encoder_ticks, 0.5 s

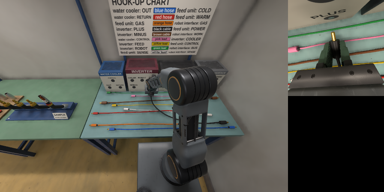R joints -14 22 114 -14 23 27, 534 96 57, 39 -1 -92, -2 -100 0, 22. Torso joints 404. Base. Camera 17 164 628, 65 -2 -76, -3 -100 0
1894,2298,3340,1885,2308,2351,22,404,0,0,2048

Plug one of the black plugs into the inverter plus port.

1906,2330,3273,1914,2347,2316,0,405,0,0,2048
